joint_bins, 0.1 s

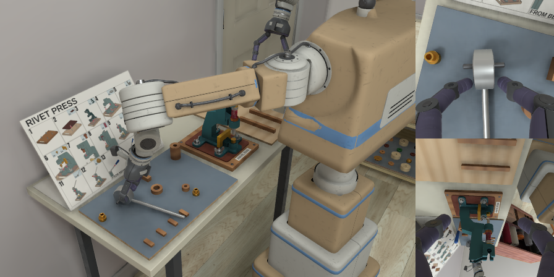R joints 112 35 -111 94 -57 33 -32, 416 -161 262, -8 45 -89, -99 -17 0, 89, tips 0 -53 146, 0 53 146. L joints 90 68 -123 103 -45 -24 -124, 383 479 54, 31 14 -94, 43 -90 1, 32, tips 0 25 146, 0 -24 146. Torso joints 560. Base. Camera -429 935 853, 60 -57 -56, -69 -72 0

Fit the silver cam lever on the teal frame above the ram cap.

128 128 128 128 128 128 128 182 128 128 128 128 128 128 128 128 128 128 128 128 128 51 128 127 128 128 130 128 128 128 128 128
